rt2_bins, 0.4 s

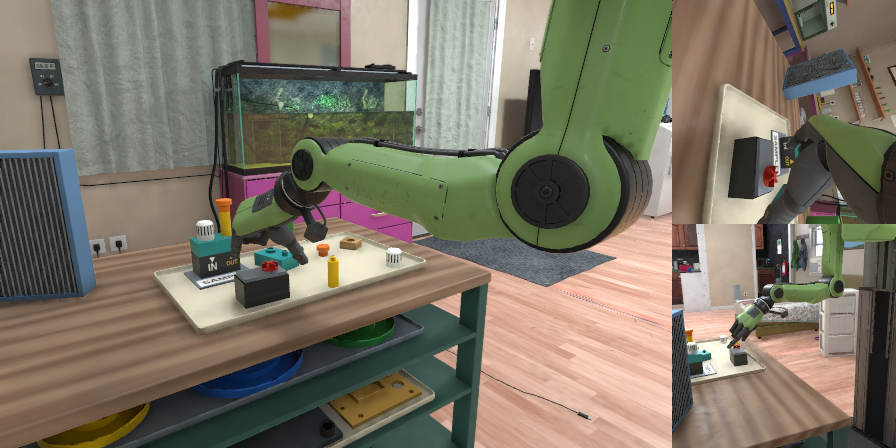R 532 -153 76, 41 -43 -80, 77 64 6, 69, tips 16 -11 123, 15 102 125, 6 44 74, -10 40 65. Base. Camera -20 213 302, 70 -66 -26, -69 -73 -1

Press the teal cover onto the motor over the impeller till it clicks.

0 150 99 145 147 140 98 70 128 128 128 128 128 128 128 128 128 128 128 128 128 128 128
